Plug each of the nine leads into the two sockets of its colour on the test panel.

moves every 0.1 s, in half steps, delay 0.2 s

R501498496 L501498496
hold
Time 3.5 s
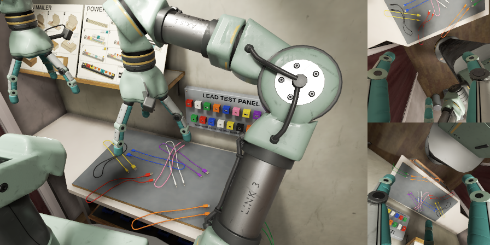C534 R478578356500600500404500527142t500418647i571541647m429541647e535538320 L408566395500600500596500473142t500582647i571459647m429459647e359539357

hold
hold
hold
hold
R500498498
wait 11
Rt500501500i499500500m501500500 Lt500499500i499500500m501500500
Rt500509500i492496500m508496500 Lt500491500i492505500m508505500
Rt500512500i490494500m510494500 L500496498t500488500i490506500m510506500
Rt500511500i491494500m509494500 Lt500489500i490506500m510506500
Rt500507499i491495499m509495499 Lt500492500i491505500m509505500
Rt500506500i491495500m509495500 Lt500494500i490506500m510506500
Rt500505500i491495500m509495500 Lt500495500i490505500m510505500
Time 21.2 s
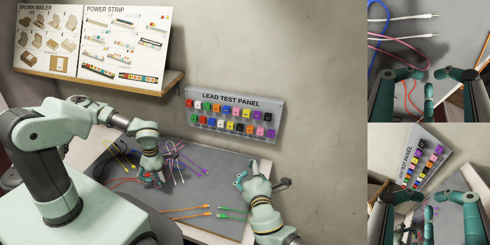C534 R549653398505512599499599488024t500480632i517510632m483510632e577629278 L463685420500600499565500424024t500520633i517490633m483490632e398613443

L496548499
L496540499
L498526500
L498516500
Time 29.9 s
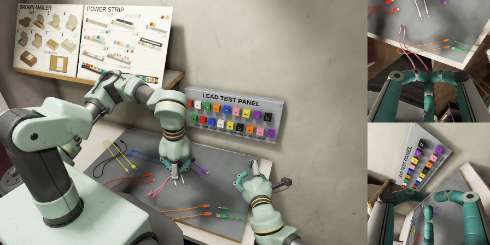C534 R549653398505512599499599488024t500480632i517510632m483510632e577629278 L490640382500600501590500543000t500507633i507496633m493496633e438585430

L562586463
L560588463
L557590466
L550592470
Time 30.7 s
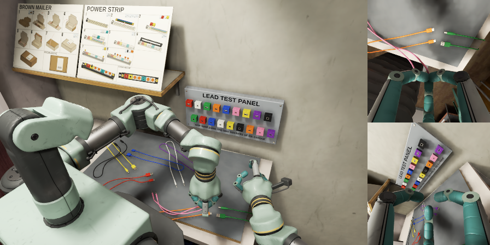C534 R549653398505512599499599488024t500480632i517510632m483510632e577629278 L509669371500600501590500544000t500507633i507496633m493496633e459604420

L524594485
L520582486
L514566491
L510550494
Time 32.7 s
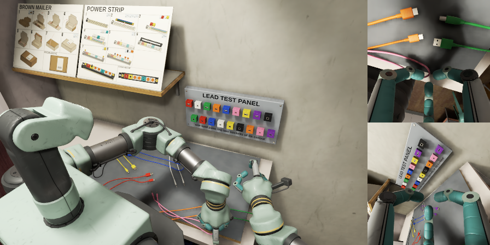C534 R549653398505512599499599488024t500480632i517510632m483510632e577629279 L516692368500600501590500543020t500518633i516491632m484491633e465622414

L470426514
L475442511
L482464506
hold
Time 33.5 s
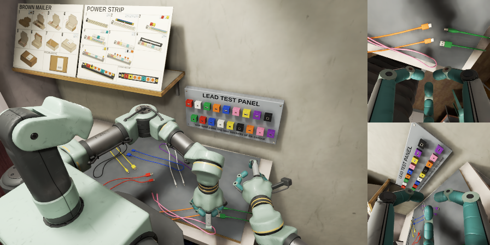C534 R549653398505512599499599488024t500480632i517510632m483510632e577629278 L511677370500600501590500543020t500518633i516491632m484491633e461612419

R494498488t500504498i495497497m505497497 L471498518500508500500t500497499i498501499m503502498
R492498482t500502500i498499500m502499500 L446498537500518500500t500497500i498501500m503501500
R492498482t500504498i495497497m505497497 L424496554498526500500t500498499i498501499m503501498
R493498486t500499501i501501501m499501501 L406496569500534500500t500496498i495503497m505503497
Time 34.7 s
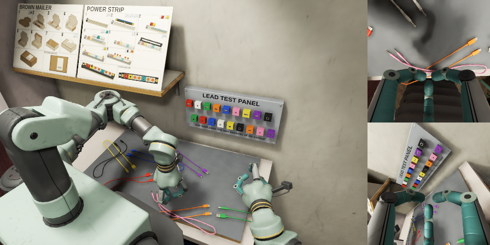C534 R548653395505512599499599488018t500483632i515509632m485509632e576629276 L477679395500600500600500501013t500514632i512493632m487493632e427607439

L402522570500528500500
L419518555500520500500
L442512540
L464506522
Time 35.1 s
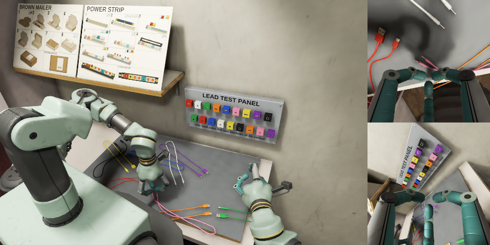C534 R548653395505512599499599488018t500483632i515509632m485509632e576629275 L462682406500600500599500485013t500514632i513493633m487492632e405606443

hold
hold
hold
hold
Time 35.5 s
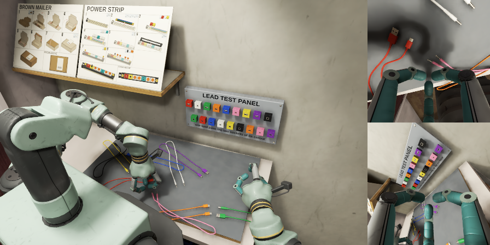C534 R548653395505512599499599488018t500483632i515509632m485509632e576629275 L455684411500600500598500480013t500514632i513493633m487492632e395607443

L503508505
L508522510
L515540516502498500500
L516550518
L515550516
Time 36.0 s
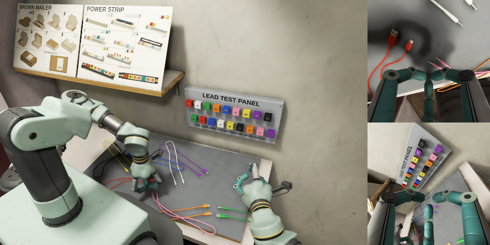C534 R548653395505512599499599488018t500483632i515509632m485509632e576629276 L455686412500600500598500480013t500514632i513493633m487492632e395607443

L508544510500498500500
L503530505
L500518500
hold
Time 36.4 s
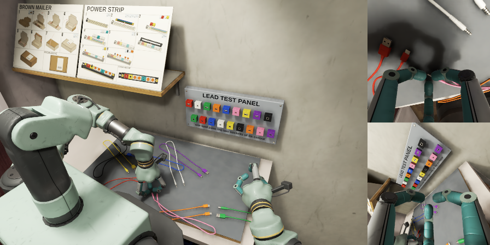C534 R548653395505512599499599488018t500483632i515509632m485509632e576629276 L458693415500600500598500481013t500514632i513493633m487492632e398612443

Lt500501501
L498504500t500502502
Lt500497501i496502500m504502500
hold
Lt500497501i496502500m504502500
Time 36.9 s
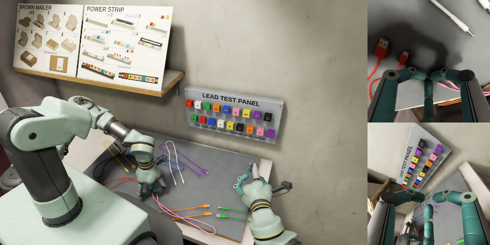C534 R548653395505512599499599488018t500483632i515509632m485509632e576629276 L458695415500600500598500481012t500513631i513493633m487492632e398614443

L497504497t500497501i496502500m504502500
Lt500497501i496502500m504502500
Lt500497501i496502500m504502500
Lt500501500i500500501m500500501
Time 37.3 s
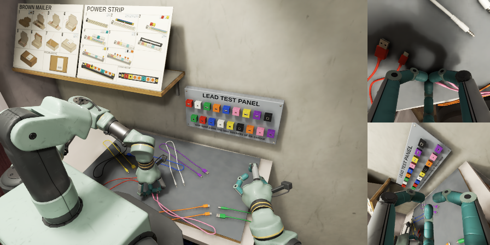C534 R548653395505512599499599488018t500483632i515509632m485509632e576629276 L458695415500600500598500481003t500509632i509495632m491495632e398614443

Lt500499499i497502498m502502498
Lt500497497i496503496m504503496
Lt500497498i496502497m504503497
hold
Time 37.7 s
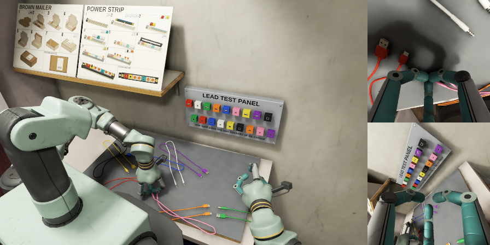C534 R548653395505512599499599488018t500483632i515509632m485509632e576629276 L458695415500600501598500481002t500508632i508495633m492495633e398614443

hold
L497500497
L499496498
L499486498
L502474499
L517456498500502500500
L538442496498506500500
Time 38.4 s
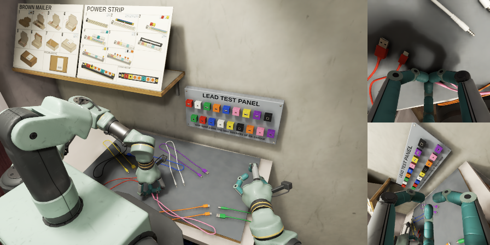C534 R548653395505512599499599488018t500483632i515509632m485509632e576629276 L458695415500600500598500481001t500508632i508496632m493495632e398614443

L565432493498508500500
L584426491496510499500
L599422488496512499500
L604422487494512499500
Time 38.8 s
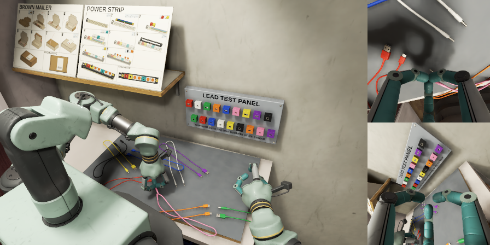C534 R548653395505512599499599488018t500483632i515509632m485509632e576629275 L465686414500600500598500478001t500508632i508496632m493495632e402609443

L608430486494512499500
R494496499 L610440484494512499500
R482498500500498500500 L614454485494512499500
R463502502500496500500 L621464485495514497500
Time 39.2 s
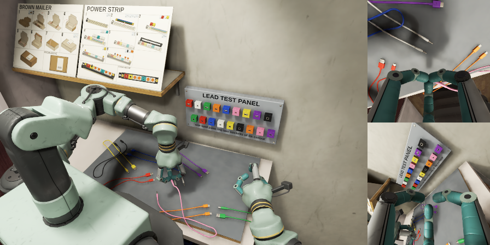C534 R548653395505512599499599488018t500483632i515509632m485509632e576629276 L481675413500600497596499472001t500508632i508496632m493495632e416602441

R432508503502492500500 L619474491495512497500
R405512505502488500500 L612480497495512497500
R381516507502484499500 L584486519497510497500
R371518509502482499500 L555492539496508499500
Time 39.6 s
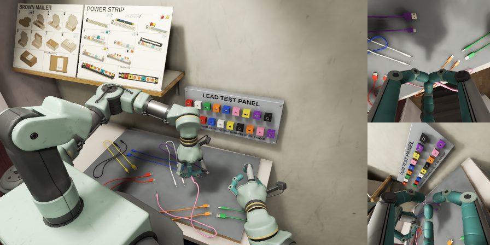C534 R544654395503512599499599488018t500483632i515509632m485509632e576630277 L498670411500600494594498466001t500508632i508496632m493495632e432599436

R369518509504482499500 L525496551
R373516508504484501500 L507498549
R394512504504486501500e485544566 L499498533
R421508502502490500500e488532553 L496498516500500498500
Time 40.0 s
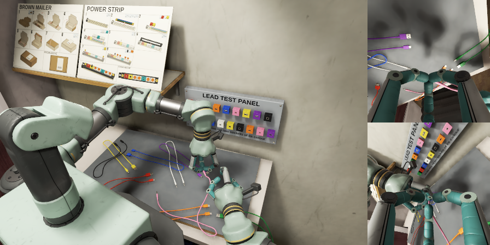C534 R522657396493510599501599490018t500483632i515509632m485509632e575638287 L510668416500600491592497462001t500508632i508496632m493495632e441599432

R452504501
hold
hold
hold
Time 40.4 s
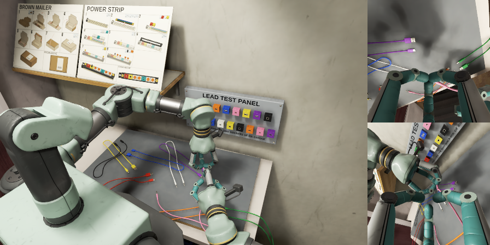C534 R510659397488509599501600491018t500483632i515509632m485509632e573645296 L510668419501600491592496461001t500508632i508496632m493495632e440599432

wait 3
L496498499
hold
hold
R501498515496498499500 L496498499
R505502532492496498500
R508506553486494497500 Lt500497498i497502499m503504497
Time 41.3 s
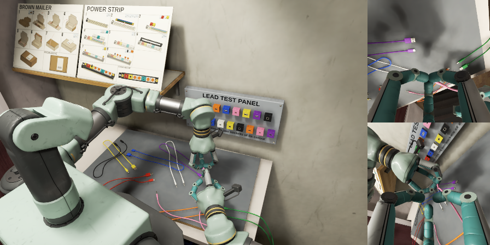C534 R510659397488509599501600491018t500483632i515509632m485509632e572645297 L510668419501600491592496461001t500508632i508496632m493495632e440599433

R509512566482494496500
R506522565484494496500
R500530555 Li496502497
R494530544
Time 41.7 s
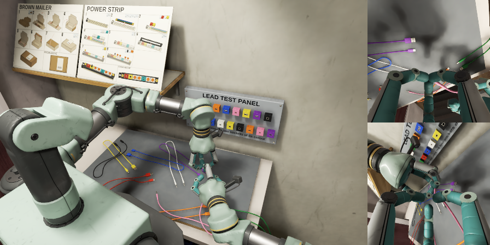C534 R512661405485516598503599484018t500483632i515509632m485509632e573641302 L510668419501600491592496462001t500508632i507496632m492495632e440599433

R492526533
R492518525
R494510519i501502502
R495504513i502502503
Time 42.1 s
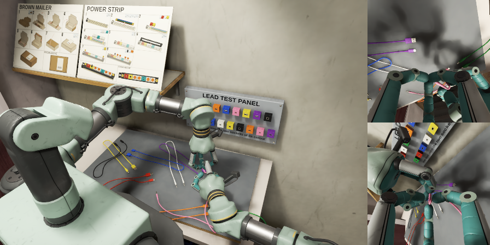C534 R511665412484519597504598481018t500483632i514507631m485509632e572641309 L510669420501600491592496462001t500508632i507496632m492495632e440599433

Ri502502503
Ri501502502
Rt500504500i497499501m503498500
Rt500505500i495497499m504498500
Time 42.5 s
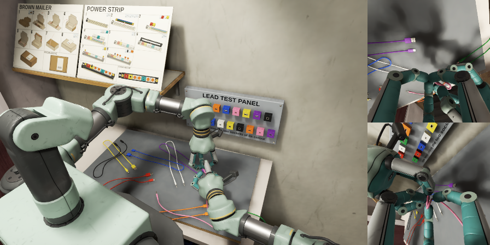C534 R511667414484519597503598481019t500483633i516509633m485509632e571642311 L510668419501600491592496461001t500508632i507496632m492495632e440599433

Rt500505500i495497499m504498500
Rt500504500i495497499m504498500
Rt500504500i495497500m504497500
Rt500499500i495497500m504497500
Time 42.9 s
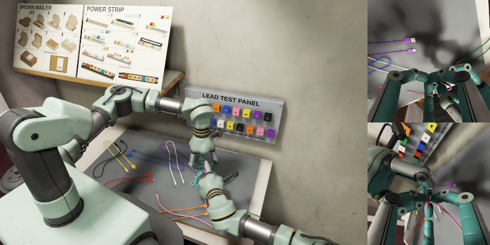C534 R511667414484519597503598481010t500488633i511507633m489507632e571642311 L510668419501600491592496461001t500508632i507496632m492495632e440599433

Ri495497500m499500500
Ri494497499m499500499
Ri494497499
Ri494497499
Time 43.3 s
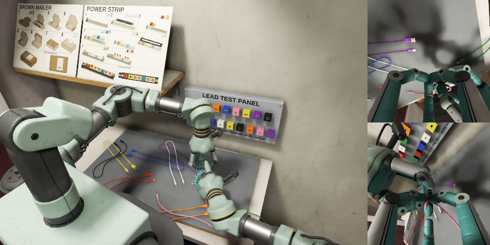C534 R511667414484519597503598481006t500487633i508504634m490505634e571642311 L510668419501600491592496461001t500508632i507496632m492495632e440599433

Rt500501499i498499498m501500499
Rt500507496i491495492m509495494
Rt500513491i484491484m516491487
Rt500516488i480488478m521488481
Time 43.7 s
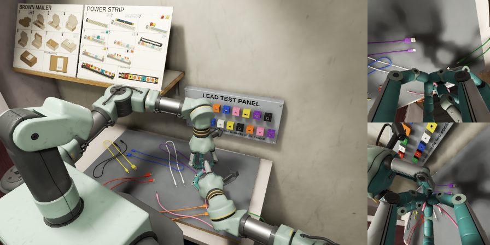C534 R511667414484519597503598481005t500487633i505503634m489506633e571642311 L510668419501600491592496461001t500508632i507496632m493495632e440599433

Rt500515489
hold
Rt500512492i484490484m517491486
Rt500510493i486491486m516491488
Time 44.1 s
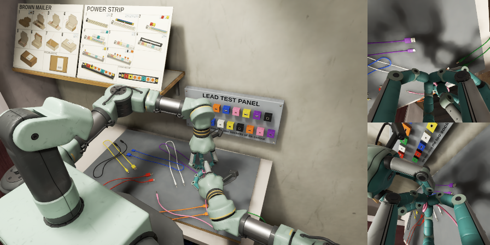C534 R511667414484519597503598481003t500489632i504503633m489506632e571642311 L510668419501600491592496461001t500508632i507496632m493495632e440599433

Rt500511493i485491486 L496498499
Rm517491487
Rt500512492i484490484m518491485
hold
